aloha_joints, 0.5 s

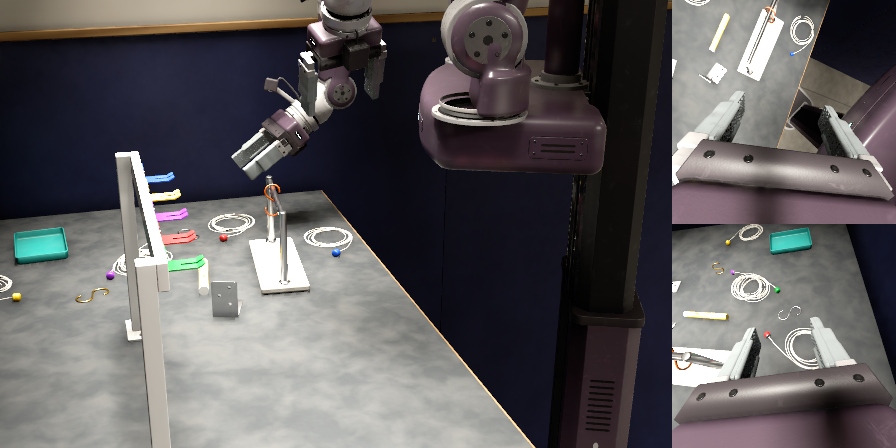R joints 17 36 56 88 133 55 -3, 493 -183 1030, 71 41 -58, 52 -85 4, 64. L joints 7 -13 17 146 47 36 79, 264 118 1235, 12 -41 -90, -82 -56 14, 94. Torso joints 917. Base. Camera 58 1431 1532, 15 -92 -35, -99 -16 -1
[0.124, -0.232, 0.295, 2.541, 0.821, 0.623, 1.379, 1.00, 0.300, 0.624, 0.980, 1.535, 2.322, 0.957, -0.049, 0.68, 0.917, 0.000, 0.000, 0.000]

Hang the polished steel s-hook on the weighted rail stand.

[0.126, -0.225, 0.289, 2.544, 0.823, 0.624, 1.375, 1.00, 0.046, 0.988, 1.015, 1.048, 2.755, 0.981, 0.032, 0.68, 0.917, 0.000, 0.000, 0.000]
